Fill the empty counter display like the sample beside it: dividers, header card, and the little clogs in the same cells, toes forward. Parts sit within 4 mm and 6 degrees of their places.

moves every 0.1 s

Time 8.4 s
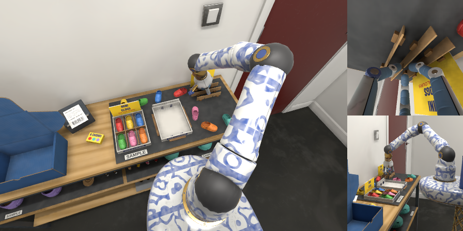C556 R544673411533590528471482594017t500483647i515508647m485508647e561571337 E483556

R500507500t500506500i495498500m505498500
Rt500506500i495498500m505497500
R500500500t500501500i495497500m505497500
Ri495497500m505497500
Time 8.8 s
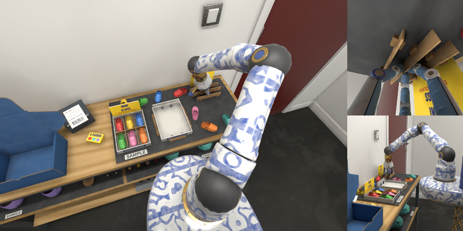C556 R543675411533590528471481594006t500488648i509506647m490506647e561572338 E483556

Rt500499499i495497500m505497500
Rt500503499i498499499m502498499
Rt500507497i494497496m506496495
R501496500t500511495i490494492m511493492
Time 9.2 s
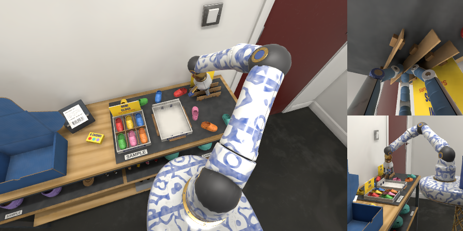C556 R543675411533590528471481594002t500488647i506504647m493504647e561572338 E483556

R501490500t500513493i487493491m514492490
R500483499t500512494m513492491e503493494
R498479498500499500500
R492477492500493502500
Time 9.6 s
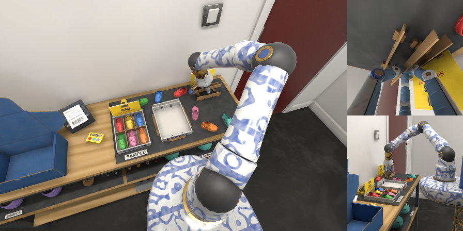C556 R543669411532590528470481594000t500490646i505503645m494504646e561569335 E483556

R483475483499484504500
R475477473500476505500
R468482467500470504500e513476468
R464488464501467503500e512481470
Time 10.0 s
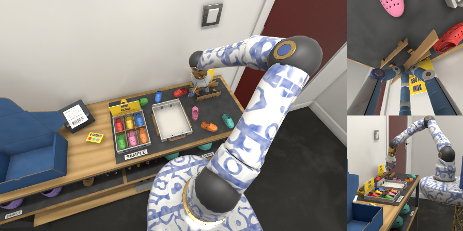C556 R533660401518591536444479580000t500490646i505503645m494504646e565559324 E483556

R463491463501466502500e509483473
R462494463501466500500e504485478
R461497463501466498500e501488483
R461499462501467496500e497490488
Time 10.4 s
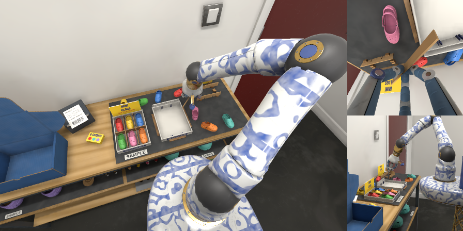C556 R517657386499590543413478545000t500490646i505503645m494504646e566552315 E483556

R462500463501468494500e494491493
R461503463501467492500e490493499
R461506463500467491500e487496505
R464509466499470491500e485499510
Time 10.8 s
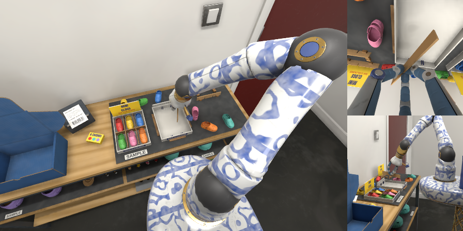C556 R503658373490590542401486506000t500490646i505503645m494504646e562549314 E483556

R467511470498474491500e484502515
R475513478499481493500e486506517
R485514486499488496500
R494510493499494498500
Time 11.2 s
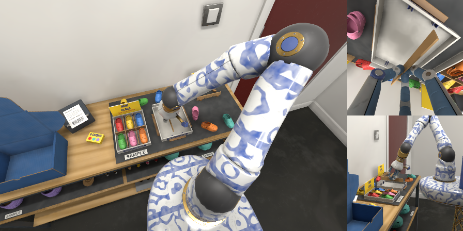C556 R491663361488592537404498472000t500490646i505503645m494504646e557550320 E483556

R498504498
hold
R500500500
hold
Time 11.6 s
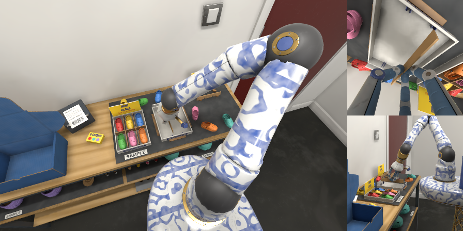C556 R490664360488592536405499470000t500490646i505503645m494504646e556551321 E483556

R500502499500502501500
R499505498499504502500
R499506498
R500505500
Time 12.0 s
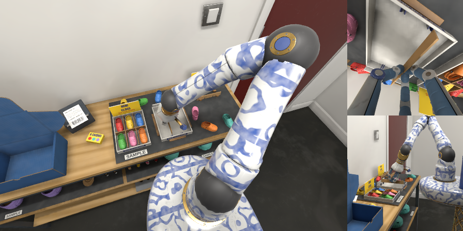C556 R490666360487592536404497474000t500490646i505503645m494504646e556552323 E483556

R500505501
R500505502
R499505502
R499505501
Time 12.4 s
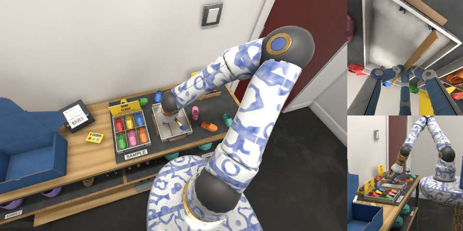C556 R490668360487592536404497474000t500490646i505503645m494504646e556554325 E483556

R500505501
R500505500501500501500
R501507499502500501500
R501509499
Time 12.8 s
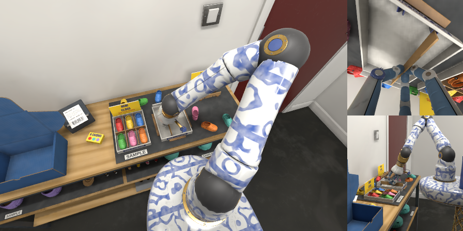C556 R490671360487592537404497474000t500490646i505503645m494504646e557556327 E483556

R500508498501500500500
R500507498501500500500
R500505498
R500503499
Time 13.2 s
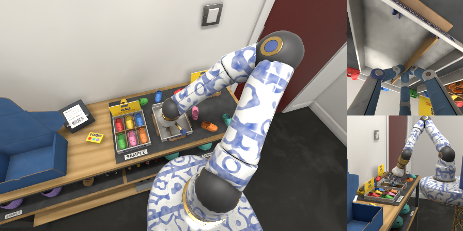C556 R490674360487591538404497474000t500490646i505503645m494504646e557559330 E483556

R500502499
hold
hold
Rt500509495i490494493m511494493
R501499500t500504498i496498497m505497497
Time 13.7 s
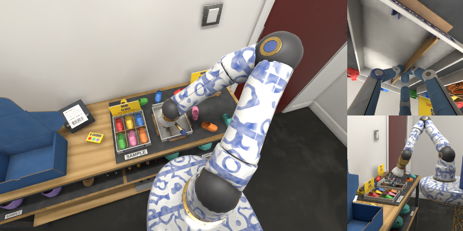C556 R490674360487591538404497473000t500490646i505503645m494504646e557560330 E483556

Rt500499500i501500500m499500500
R500499500t500499500i501500500m499500500
Rt500498500i501501500m499501500
Rt500498500i502501500m498501500
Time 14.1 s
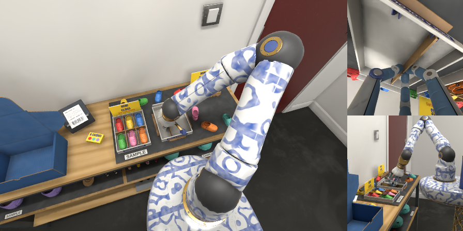C556 R490674360487591538404497473004t500487647i507504646m492505646e557560330 E483556

Rt500496500i504502500m496502500
Rt500495500i507504501m494503500
Rt500497500m494503500
hold
